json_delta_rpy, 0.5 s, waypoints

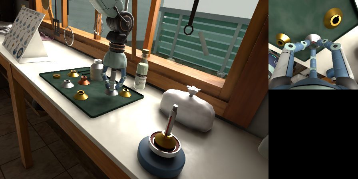R 474 168 63, -1 0 -100, 70 -71 -1, 23, tips 0 -19 147, 17 10 147, -17 10 147. Base. Camera 326 -442 351, 34 84 -41, 94 -30 16

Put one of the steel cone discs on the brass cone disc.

{"arm": {"position": {"x": 15.2, "y": -57.0, "z": 67.0}, "rotation": {"roll": -3.1, "pitch": -9.9, "yaw": 28.5}, "grip": 0.06, "thumb": {"thumb_x": 0.0, "thumb_y": 6.0, "thumb_z": -3.0}, "index": {"index_x": -7.0, "index_y": -4.0, "index_z": -3.0}, "middle": {"middle_x": 6.0, "middle_y": -4.0, "middle_z": -3.0}}, "base": {"forward": -0.1, "left": 0.0, "turn_left": 0.0}}
